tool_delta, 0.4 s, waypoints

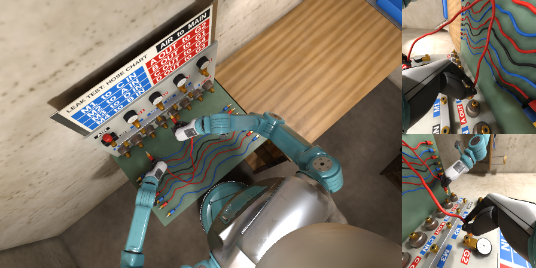R -92 960 281, -42 72 56, -80 0 -61, 0, tips 12 36 124, 17 51 126, 7 45 63. L -217 1144 162, -47 72 51, -74 -1 -67, 0, tips 15 -39 125, 18 -57 126, 7 -45 63. Base. Camera 2104, 0 97 25, 100 0 0

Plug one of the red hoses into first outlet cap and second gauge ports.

R494504523499500499501t504511497i502489496m500500501 L504497532502500502500t501489496i500513495
